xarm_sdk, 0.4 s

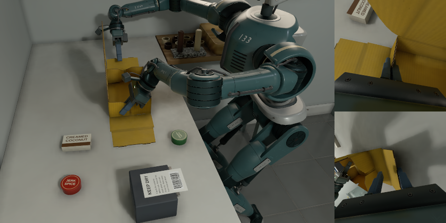R 515 -322 45, 2 60 -80, -2 -80 -60, 40. L 536 33 28, 62 -1 -79, -2 -100 0, 3. Base. Camera 585 904 718, -19 -76 -62, -98 22 3
right.set_servo_cartesian([514.9, -322.3, 45.2, -143.1, -0.1, -1.4])
right.set_gripper_position(311)
left.set_servo_cartesian([536.4, 33.4, 28.2, 179.8, -38.0, -0.8])
left.set_gripper_position(20)
base.move(0.0, 0.0, 0.0)

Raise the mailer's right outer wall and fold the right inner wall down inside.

right.set_servo_cartesian([515.5, -312.4, 43.8, -140.0, 0.2, -1.4])
right.set_gripper_position(309)
left.set_servo_cartesian([535.7, 32.2, 21.2, 179.8, -38.0, -1.4])
left.set_gripper_position(25)
